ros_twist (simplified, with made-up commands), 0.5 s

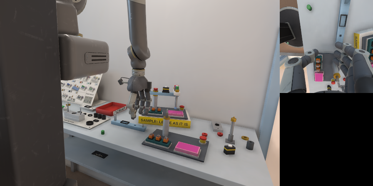R 467 -102 120, 2 -1 -100, 98 -22 2, 50, tips 0 -38 176, 30 35 178, 0 35 178, -30 35 178. Base. Camera -300 -292 385, 95 23 -21, 24 -97 4

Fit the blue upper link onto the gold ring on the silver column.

twist: {linear: {x: 0.150, y: 0.112, z: -0.075}, angular: {x: 0.00, y: 0.01, z: 0.01}}
gripper: {position: 0.050}
thumb: {thumb_x: 0.000, thumb_y: 0.000, thumb_z: 0.000}
index: {index_x: 0.000, index_y: 0.000, index_z: 0.000}
middle: {middle_x: 0.000, middle_y: 0.000, middle_z: 0.000}
ring: {ring_x: 0.000, ring_y: 0.000, ring_z: 0.000}
cmd_vel: {linear: {x: 0.000, y: 0.000}, angular: {z: 0.000}}
